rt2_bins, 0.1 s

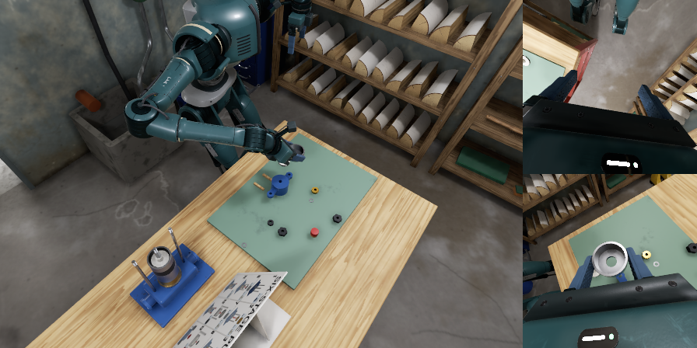R 431 -310 148, 42 62 -67, 83 -56 0, 57. L 272 98 273, 0 0 -100, 0 100 0, 110. Base. Camera 599 -1000 937, -23 56 -79, 91 41 2

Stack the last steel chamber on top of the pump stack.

0 118 110 134 128 127 112 145 128 128 128 128 128 128 0 128 128 128
